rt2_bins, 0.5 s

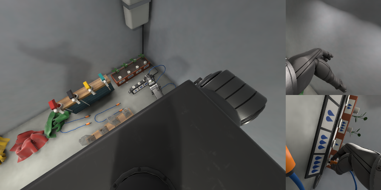R 494 -370 52, 49 -73 -48, 84 54 5, 0, tips 5 34 102, 13 52 106, 5 38 53, -9 36 47, -19 35 42. L 431 283 710, 77 -56 -30, -60 -80 -3, 81, tips 13 10 103, 18 -89 104, 3 -89 105, -11 -90 102, -24 -88 86. Base. Head -34 66. Camera 98 -30 784, 34 -23 -91, -56 -83 0

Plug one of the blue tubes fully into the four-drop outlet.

0 128 128 135 128 128 128 255 119 106 143 121 158 150 128 128 128 128 128 128 128 128 128 130 127 128 128 128 128 0 128 128 128 128 128 128 128 128 128 128 128 128 128 128 128 128 128 128 128 128
